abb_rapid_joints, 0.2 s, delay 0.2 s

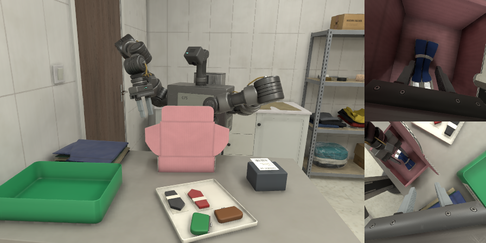R joints 143 12 -127 91 -43 52 -84, 528 -71 251, 2 26 -97, 100 -8 0, 46. L joints 113 27 -112 133 -48 -8 -51, 428 79 24, 18 -38 -91, -90 -43 0, 50. Torso joints 606. Base. Camera 1455 500 504, -89 -39 -26, -40 91 2
T_ROB_R: MoveAbsJ [143.1,11.8,-127.1,91.0,-43.0,52.1,-84.1], vmax, fine, tool0;
T_ROB_R: g_MoveTo 45.6;
T_ROB_L: MoveAbsJ [113.2,26.9,-112.3,132.9,-48.2,-8.0,-51.4], vmax, fine, tool0;
T_ROB_L: g_MoveTo 50.0;
Set_torso [605.8];
Set_base [0.0,0.0,0.0];

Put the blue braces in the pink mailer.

T_ROB_R: MoveAbsJ [143.2,12.0,-127.0,91.3,-43.0,52.0,-84.0], vmax, fine, tool0;
T_ROB_L: MoveAbsJ [117.4,27.5,-110.0,133.4,-49.4,-3.2,-48.5], vmax, fine, tool0;
